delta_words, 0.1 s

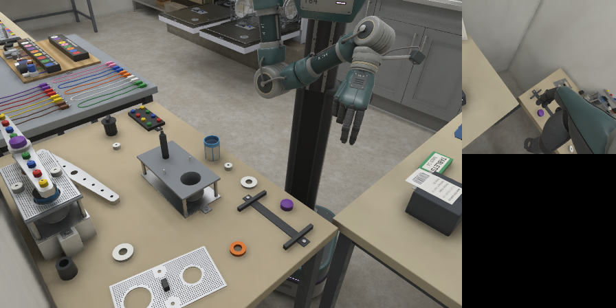R 293 458 698, 0 100 1, -48 1 -88, 69, tips 15 4 124, 24 86 126, 6 90 125, -10 40 66, -21 39 60. Base. Camera 1458, -1 60 80, 100 1 0

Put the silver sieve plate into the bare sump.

R left 46 up 13 near 31 cw 3 close 21t500514500i500489500m500488500r500500499l500500500 B500500500
